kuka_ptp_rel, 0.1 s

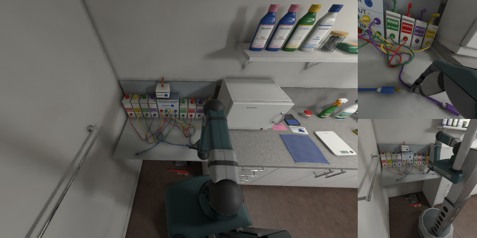R joints 12 73 124 -63 38, 480 -59 866, 32 30 -90, 75 -66 4, 0, tips 15 42 125, 17 50 125, 7 45 63. Torso joints 842. Base. Head -10 49. Camera 16 160 1790, 64 -11 -76, -17 -99 0

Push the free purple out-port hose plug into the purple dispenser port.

; hold
